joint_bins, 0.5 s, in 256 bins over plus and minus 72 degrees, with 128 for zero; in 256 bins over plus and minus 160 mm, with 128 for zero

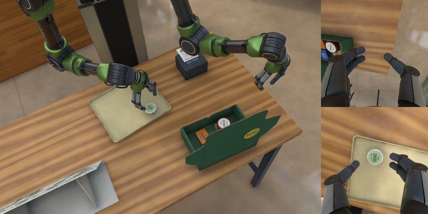R joints -38 -17 127 39 -92 98, 291 27 88, 19 12 -97, 54 -84 0, 69, tips 0 -44 146, 12 42 147, -12 43 147. L joints 34 13 107 -26 -102 -130, 440 499 142, 1 -17 -98, -7 98 -17, 42, tips 0 31 146, 12 -29 147, -12 -29 147. Torso joints 633. Base. Camera 1009 -48 1141, -53 9 -84, 32 94 -10

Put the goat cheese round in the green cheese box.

128 126 114 128 140 118 148 128 128 128 128 128 128 128 128 128 128 128 128 128 128 128 85 128 128 128 128 128 128 128 128 128 128 128 128 128
